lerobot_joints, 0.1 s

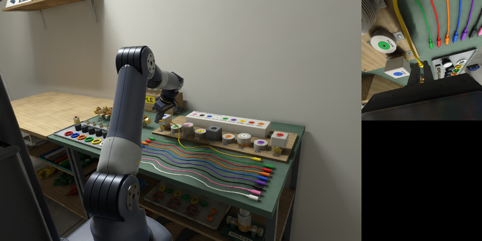R joints -16 43 64 32 67 94, 579 262 955, 1 51 -86, -100 0 -1, 12. Torso joints 431. Base. Camera -235 -432 1362, 77 53 -37, 54 -84 -8
{"j1.pos": -15.9, "j2.pos": 42.6, "j3.pos": 64.3, "j4.pos": 32.2, "j5.pos": 66.9, "j6.pos": 94.3, "grip.pos": 11, "t1.pos": 431.0, "forward.pos": 0.0, "left.pos": 0.0, "turn_left.pos": 0.0}

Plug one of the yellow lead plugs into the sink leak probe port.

{"j1.pos": -15.5, "j2.pos": 43.9, "j3.pos": 57.6, "j4.pos": 20.3, "j5.pos": 76.6, "j6.pos": 92.3, "grip.pos": 0, "t1.pos": 431.0, "forward.pos": 0.0, "left.pos": 0.0, "turn_left.pos": 0.0}
